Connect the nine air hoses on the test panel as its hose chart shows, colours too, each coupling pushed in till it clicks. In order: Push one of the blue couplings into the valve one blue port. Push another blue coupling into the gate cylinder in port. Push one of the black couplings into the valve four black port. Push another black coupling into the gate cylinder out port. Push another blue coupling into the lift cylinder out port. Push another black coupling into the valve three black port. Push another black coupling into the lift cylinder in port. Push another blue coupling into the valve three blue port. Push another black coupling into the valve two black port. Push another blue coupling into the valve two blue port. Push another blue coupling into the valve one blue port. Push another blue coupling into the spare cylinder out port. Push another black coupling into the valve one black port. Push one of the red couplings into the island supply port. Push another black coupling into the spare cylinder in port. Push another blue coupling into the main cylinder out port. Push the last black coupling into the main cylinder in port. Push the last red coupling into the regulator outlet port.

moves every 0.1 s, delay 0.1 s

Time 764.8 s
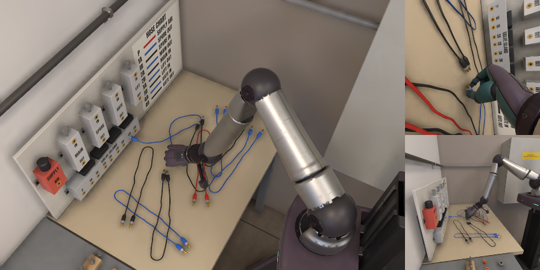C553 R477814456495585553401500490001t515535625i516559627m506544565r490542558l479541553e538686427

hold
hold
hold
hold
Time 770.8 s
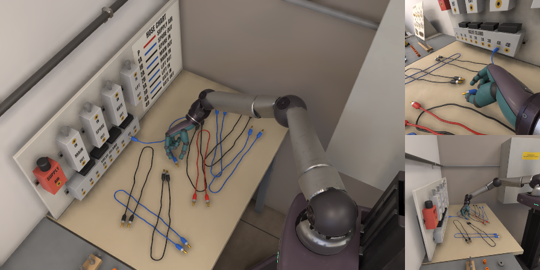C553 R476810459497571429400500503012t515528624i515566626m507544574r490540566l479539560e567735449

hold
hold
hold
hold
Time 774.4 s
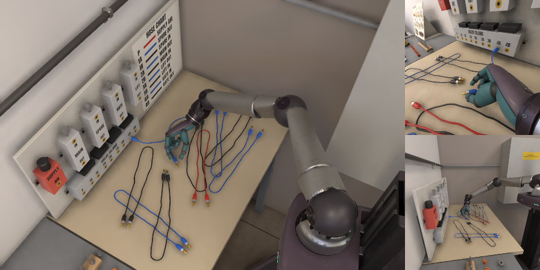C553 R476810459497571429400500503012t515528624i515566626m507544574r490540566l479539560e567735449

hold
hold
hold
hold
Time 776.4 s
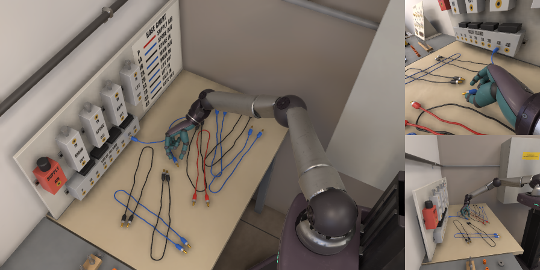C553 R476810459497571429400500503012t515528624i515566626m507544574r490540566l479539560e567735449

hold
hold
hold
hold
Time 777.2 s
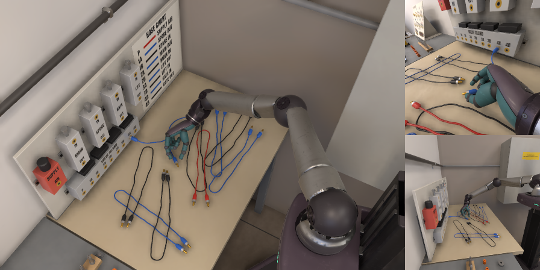C553 R476810459497571429400500503012t515528624i515566626m507544574r490540566l479539560e567735449

hold
hold
hold
hold
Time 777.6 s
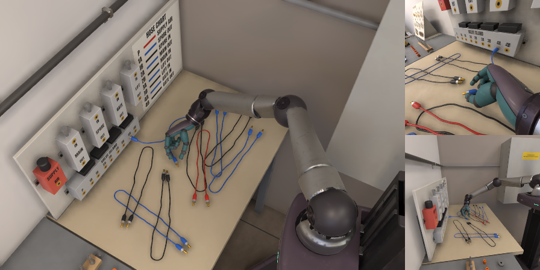C553 R476810459497571429400500503012t515528624i515566626m507544574r490540566l479539560e567735449

hold
hold
hold
hold
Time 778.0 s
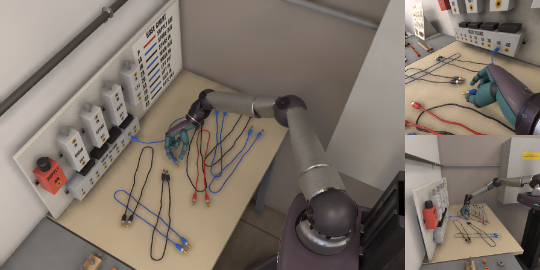C553 R476810459497571429400500503012t515528624i515566626m507544574r490540566l479539560e567735449

hold
hold
hold
hold
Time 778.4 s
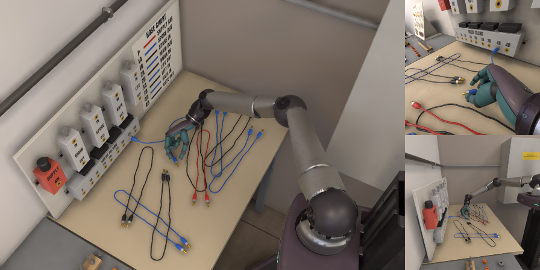C553 R476810459497571429400500503012t515528624i515566626m507544574r490540566l479539560e567735449

hold
hold
hold
hold
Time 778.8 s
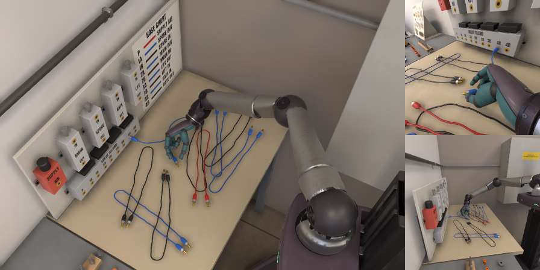C553 R476810459497571429400500503012t515528624i515566626m507544574r490540566l479539560e567735449

hold
hold
hold
hold
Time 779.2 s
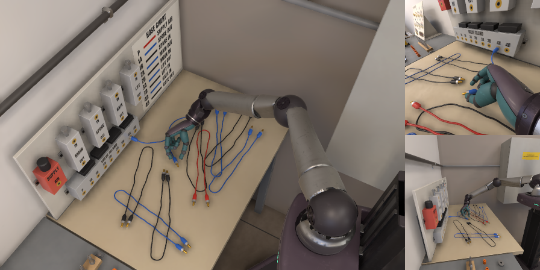C553 R476810459497571429400500503012t515528624i515566626m507544574r490540566l479539560e567735449

hold
hold
hold
hold
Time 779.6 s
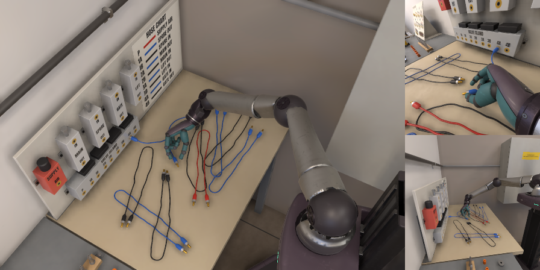C553 R476810459497571429400500503012t515528624i515566626m507544574r490540566l479539560e567735449

hold
hold
hold
hold
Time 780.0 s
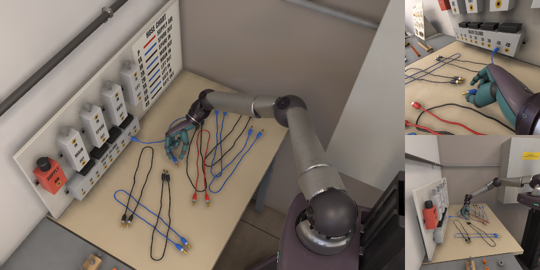C553 R476810459497571429400500503012t515528624i515566626m507544574r490540566l479539560e567735449

hold
hold
hold
hold
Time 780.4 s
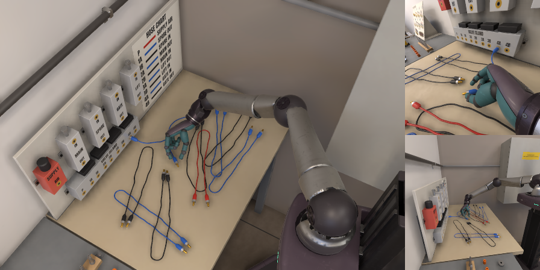C553 R476810459497571429400500503012t515528624i515566626m507544574r490540566l479539560e567735449

hold
hold
hold
hold
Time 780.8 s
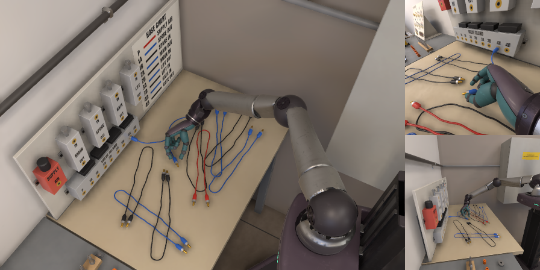C553 R476810459497571429400500503012t515528624i515566626m507544574r490540566l479539560e567735449

hold
hold
hold
hold
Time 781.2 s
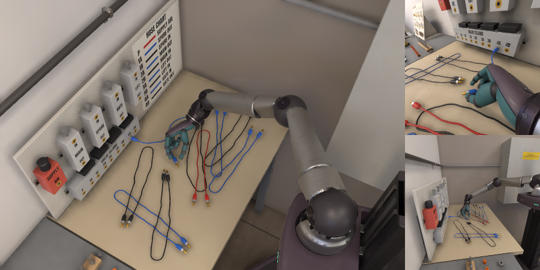C553 R476810459497571429400500503012t515528624i515566626m507544574r490540566l479539560e567735449

hold
hold
hold
hold
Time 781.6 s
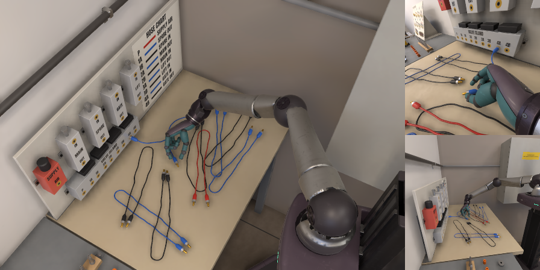C553 R476810459497571429400500503012t515528624i515566626m507544574r490540566l479539560e567735449

hold
hold
hold
hold
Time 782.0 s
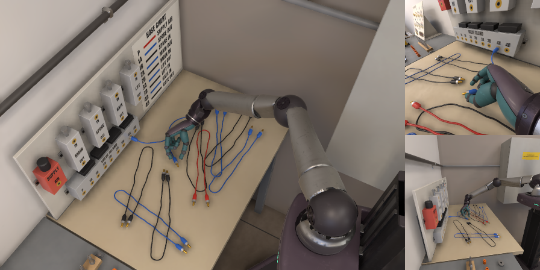C553 R476810459497571429400500503012t515528624i515566626m507544574r490540566l479539560e567735449

hold
hold
hold
hold
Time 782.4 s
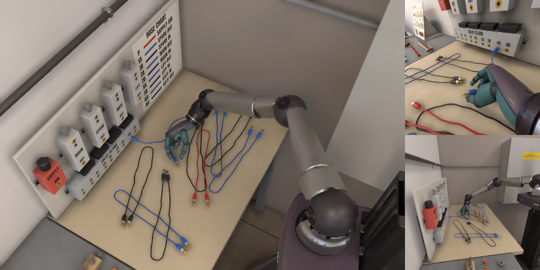C553 R476810459497571429400500503012t515528624i515566626m507544574r490540566l479539560e567735449

hold
hold
hold
hold
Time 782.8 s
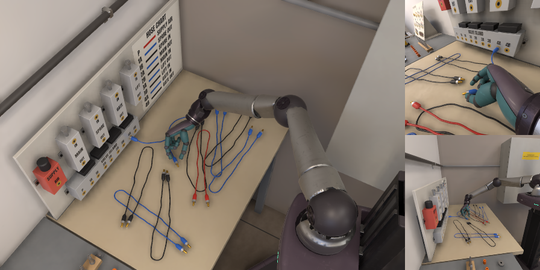C553 R476810459497571429400500503012t515528624i515566626m507544574r490540566l479539560e567735449

hold
hold
hold
hold
